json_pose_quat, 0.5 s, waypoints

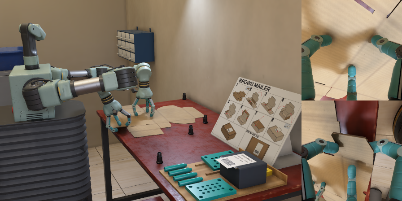R 414 -32 16, 38 0 -93, -81 49 -33, 52, tips 0 -34 135, 30 17 135, -29 17 135. L 586 156 18, 0 -1 -100, 50 87 -1, 81, tips 0 48 147, 42 -24 147, -42 -24 147. Base. Camera 122 -1682 604, 25 93 -26, 96 -27 -3
{"right": {"position": [0.414, -0.032, 0.016], "rotation": [0.166, -0.495, 0.848, -0.096], "gripper": 0.052, "thumb": [0.000, -0.034, 0.135], "index": [0.030, 0.017, 0.135], "middle": [-0.029, 0.017, 0.135]}, "left": {"position": [0.586, 0.156, 0.018], "rotation": [0.001, -0.258, -0.966, 0.005], "gripper": 0.081, "thumb": [0.000, 0.048, 0.147], "index": [0.042, -0.024, 0.147], "middle": [-0.042, -0.024, 0.147]}, "base": [0.000, 0.000, 0.000]}

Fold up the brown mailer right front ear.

{"right": {"position": [0.420, 0.012, 0.029], "rotation": [0.180, -0.404, 0.895, -0.061], "gripper": 0.041, "thumb": [0.000, -0.033, 0.134], "index": [0.029, 0.017, 0.134]}, "left": {"position": [0.586, 0.157, 0.001], "rotation": [0.001, -0.255, -0.967, 0.000], "gripper": 0.088, "thumb": [0.000, 0.051, 0.147], "index": [0.039, -0.026, 0.148], "middle": [-0.052, -0.028, 0.147]}}
